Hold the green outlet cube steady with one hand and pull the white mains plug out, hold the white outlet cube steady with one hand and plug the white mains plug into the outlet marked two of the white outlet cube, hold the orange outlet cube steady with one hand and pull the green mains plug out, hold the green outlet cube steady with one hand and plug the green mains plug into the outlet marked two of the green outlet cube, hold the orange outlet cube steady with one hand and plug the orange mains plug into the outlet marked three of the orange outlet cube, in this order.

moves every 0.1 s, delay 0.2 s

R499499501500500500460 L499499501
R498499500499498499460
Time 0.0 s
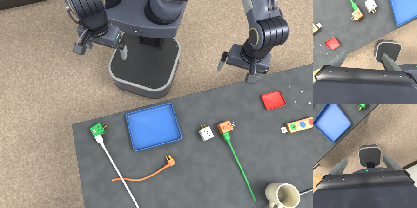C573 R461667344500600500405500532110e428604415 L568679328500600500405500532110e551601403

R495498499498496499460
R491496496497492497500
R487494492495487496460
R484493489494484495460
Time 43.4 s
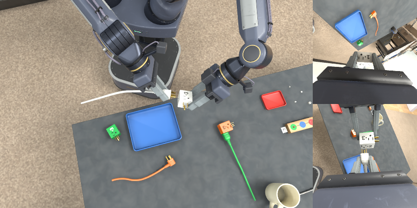C573 R508671307555571456492452413023e428620395 L526671302434569469492452412044e558607395

hold
hold
hold
hold
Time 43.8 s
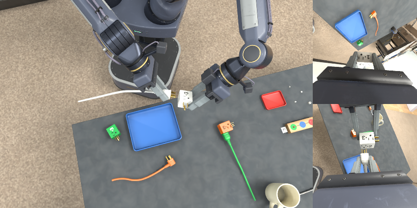C573 R508671307555571456492452413023e428620395 L526671302434569469492452412044e558607395

hold
hold
hold
hold
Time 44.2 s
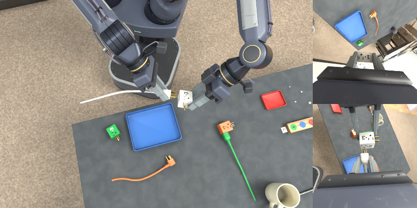C573 R508671307555571456492452413023e428620395 L526671302434569469492452412044e558607395

hold
hold
hold
hold
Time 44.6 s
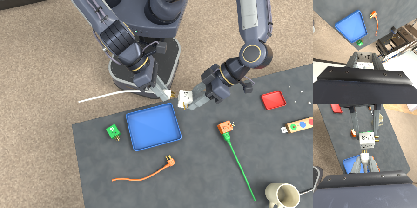C573 R508671307555571456492452413023e428620395 L526671302434569469492452412044e558607395

hold
R501500501
R504500501
R504500501
R503499501
R503499501 L499499502
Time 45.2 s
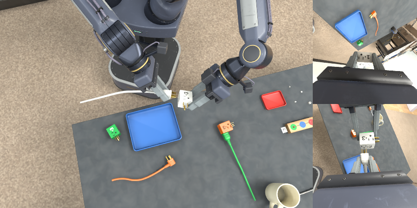C573 R509671306555571456492452413023e429620394 L526671302434569469492452412044e558607395

R505500501 L498499502
R506500501500500499500
R506499501 L497498502
R506499501 L496498502500500501500
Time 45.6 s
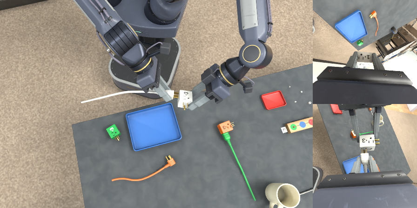C573 R511671306555571456492452413023e430620394 L526671302435569469492452412044e558607395

R506499501
R506500501
hold
hold
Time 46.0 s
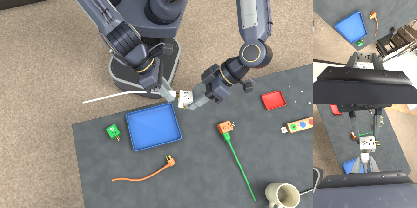C573 R513671306555571456492452413023e432621393 L527671301435569468492452412044e558607395

hold
R506499501 L492498503
R508499501500499499500 L490498503500501502500
R510500501 L489498503
R512500501 L488498504501501503500
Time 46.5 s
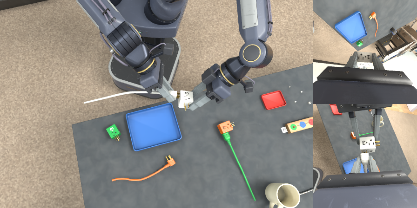C573 R513671306555571456492452413023e432621393 L527671301435569468493452412044e558607395

R514500501 L486497505
R516500501499499498500 L484497505
R516500501499499497500 L482497505501503504500
R516500502 L481497506
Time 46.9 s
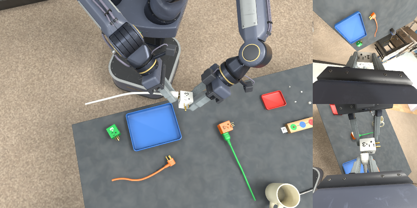C573 R514671305555571456492452412023e434622393 L527671301436569467494452412044e558606395

hold
hold
R509500503500500498500 L487498505500503503500
R504500503500500499500 L492499505500503502500
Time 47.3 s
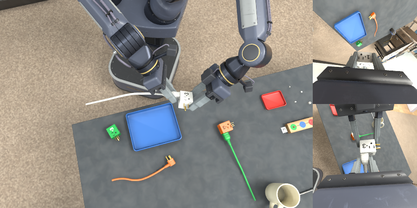C573 R515671305555571456492452413023e434622392 L527671301436569467494452412044e558606395

R501500503500500500500 L496499504500502501500
R498499502 L500499502500502500500
R496499502 L501499502
L502500501
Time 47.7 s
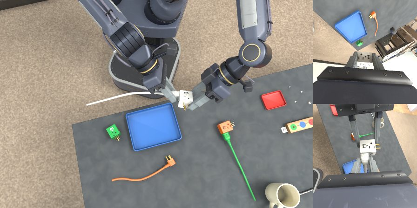C573 R515671306555571456492452413023e434622393 L526671301435569468493452413044e558606395

R496499501500501501500
R496499501
L503499501
hold
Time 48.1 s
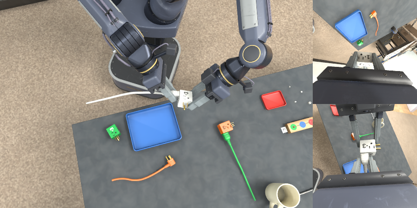C573 R515672306555571456492452413023e434622393 L526671302434569469492452412044e558607395

R496499501500500500500
R497499501 L501499501
R499499501500500500523 L500498501
L500498502
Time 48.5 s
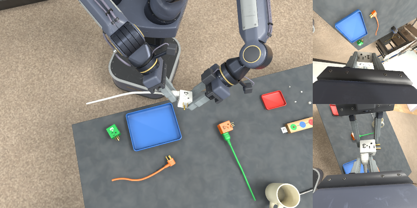C573 R515672306555571456492452413023e434622393 L526671302434569469492452412044e558607394

hold
L499499502500500500500
hold
hold
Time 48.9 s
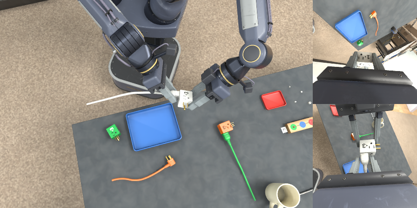C573 R515672306556571456492452413031e433622393 L526671302435569469492452413044e558607395

R499498502
R495493505
R489487509 L500498501500499501500
R481478514501502498500 L500497498501497502500
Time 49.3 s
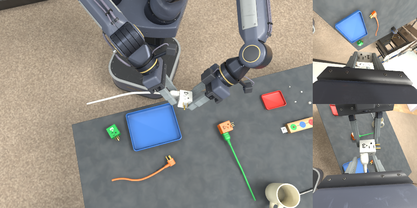C573 R515671306555571456492452413046e434622393 L526672302435569469491452412044e558607395

R477473517503504495500 L501497493503495503500
R482482512506507492500 L501496487505491505500
R492497505509509489500 L503495482507487506500
R498505500510510488500 L504494478508485507500
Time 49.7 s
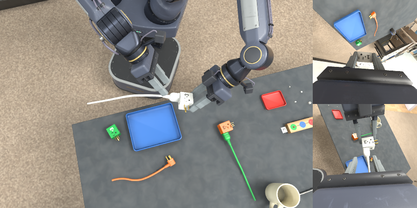C573 R508664311556570455487454412046e427616398 L527671300434568468496454411044e558607394

R499504499510510487500 L504494476508484507500
R498505500511510487500 L504493475508483507500
R498505500511510487500 L504493476508483506500
R498505499511509488500 L505494476508483506500
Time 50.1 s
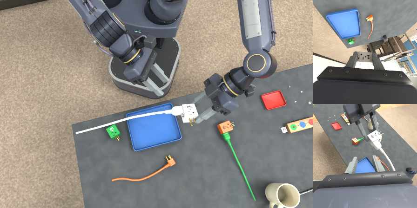C573 R506664311562566456469470410046e423615399 L528669291435566462518465408044e559610389

R498505499511509488500 L506494475507482505500
R498504500511509488500 L505494476507482505500
R498504500512509488500 L504494476507482505500
R498505500512509487500 L506494475507482504500
